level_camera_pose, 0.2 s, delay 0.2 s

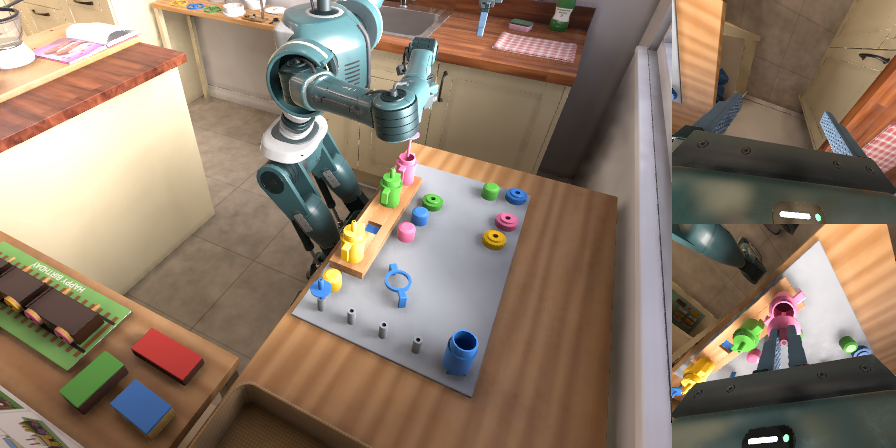R 211 581 1020, 0 100 0, 80 0 60, 11. L 484 450 1458, 0 100 0, 32 0 95, 110. Base. Camera 791, 0 68 74, 100 0 0
R553645505500600500580500560011 L621613615500600500532500595110 B500500500

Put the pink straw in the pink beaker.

R553659505500600500580500560008
